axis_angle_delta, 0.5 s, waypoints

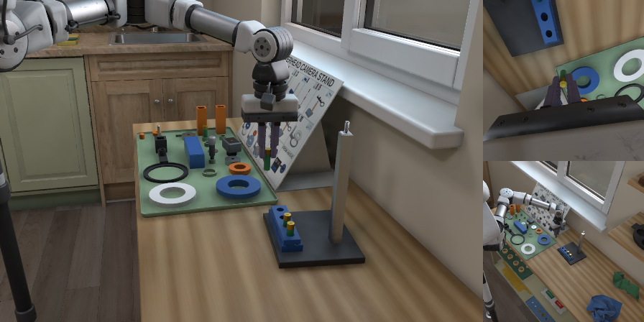R 732 102 137, -1 0 -100, -100 -7 1, 13. Base. Camera 630 -788 492, 5 92 -39, 100 -5 1

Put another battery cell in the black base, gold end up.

position: 2.3 -10.6 -2.1; rotation: -0.96 -0.21 -0.17 0.2; gripper: 0.0
base: 0.0 0.0 0.0
